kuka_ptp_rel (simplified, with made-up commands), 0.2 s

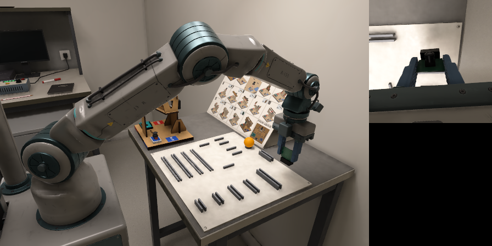R joints 27 52 33 70 -28 66 2, 686 -107 954, 0 0 -100, 8 -100 0, 41. Torso joints 527. Base. Camera 123 -554 1370, 38 82 -43, 90 -43 -1

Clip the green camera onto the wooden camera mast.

PTP_REL {A1 0.21, A2 -5.23, A3 2.12, A4 4.97, A5 0.93, A6 0.66, A7 3.16}
GRIP(31.1)
